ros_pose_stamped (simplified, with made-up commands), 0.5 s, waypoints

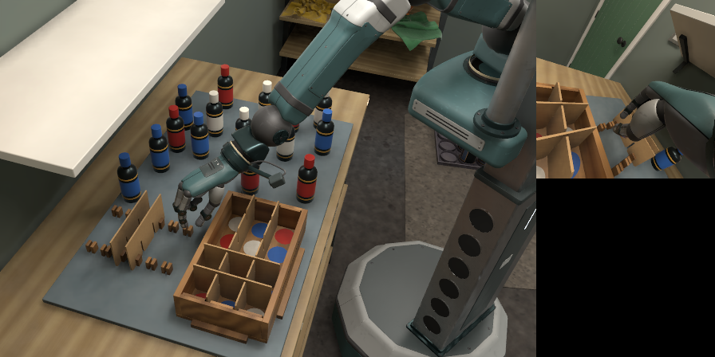R 187 731 938, 1 31 -95, 25 92 30, 5, tips 15 32 124, 15 61 126, 6 43 74. Base. Camera -409 1058 1690, 55 -47 -69, -62 -78 4
pose: {position: {x: 0.1873, y: 0.7308, z: 0.9379}, orientation: {x: -0.124, y: -0.980, z: -0.157, w: 0.013}}
gripper: {position: 0.0054}
thumb: {thumb_x: 0.0152, thumb_y: 0.0320, thumb_z: 0.1243}
index: {index_x: 0.0153, index_y: 0.0614, index_z: 0.1258}
middle: {middle_x: 0.0061, middle_y: 0.0434, middle_z: 0.0739}
base: {forward: 0.0000, left: 0.0000, turn_left: 0.000}

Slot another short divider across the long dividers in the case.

pose: {position: {x: 0.2499, y: 0.7597, z: 0.9273}, orientation: {x: -0.341, y: -0.906, z: -0.164, w: 0.190}}
gripper: {position: 0.0052}
thumb: {thumb_x: 0.0154, thumb_y: 0.0321, thumb_z: 0.1243}
index: {index_x: 0.0150, index_y: 0.0614, index_z: 0.1258}
middle: {middle_x: 0.0061, middle_y: 0.0433, middle_z: 0.0738}
